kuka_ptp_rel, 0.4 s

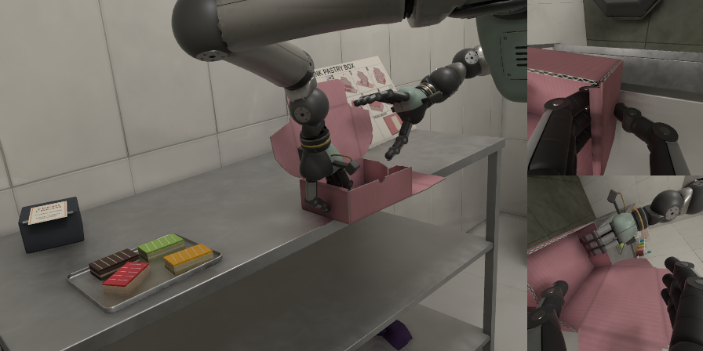R joints 35 64 -56 116 -27 22 63, 467 -75 962, 16 94 -30, 27 25 93, 124, tips 0 -72 145, 23 70 147, 0 69 147, -23 70 147. L joints 86 42 -109 114 -56 -11 66, 462 116 832, 9 -24 -97, 5 97 -24, 3, tips 0 6 142, 23 -14 145, 0 -15 146, -23 -15 146. Torso joints 738. Base. Camera -222 851 1214, 74 -61 -29, -66 -75 -10

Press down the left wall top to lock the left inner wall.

R: PTP_REL {A1 2.59, A2 -13.96, A3 -2.43, A4 -0.77, A5 2.90, A6 -16.78, A7 -8.55}
R: GRIP(123.7)
L: PTP_REL {A1 0.02, A2 0.02, A3 0.01, A4 0.07, A5 -0.02, A6 -0.02, A7 0.04}
L: GRIP(0.0)
